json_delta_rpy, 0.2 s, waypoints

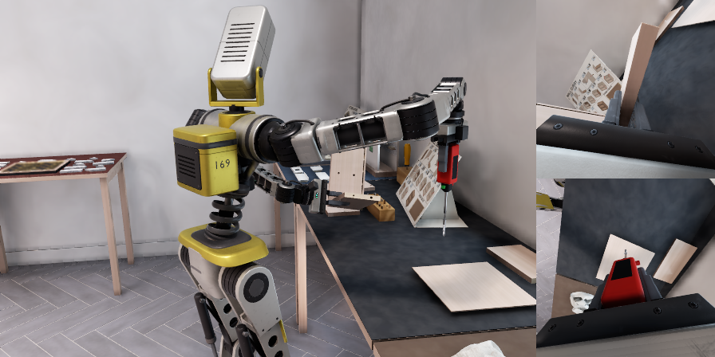R 470 -386 1119, -1 -1 -100, 100 7 -1, 42. L 444 -31 947, 82 -54 -17, -36 -27 -89, 16. Base. Camera -685 -1105 1432, 58 77 -25, 80 -61 -3

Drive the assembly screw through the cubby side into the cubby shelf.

{"right": {"position": {"x": -0.6, "y": 0.1, "z": 1.4}, "rotation": {"roll": 0.0, "pitch": -0.1, "yaw": 0.0}, "grip": 0.29}, "left": {"position": {"x": -3.2, "y": 1.7, "z": -2.0}, "rotation": {"roll": 8.3, "pitch": -5.5, "yaw": -1.4}, "grip": 0.00}, "base": {"forward": -0.1, "left": 0.0, "turn_left": 0.0}}
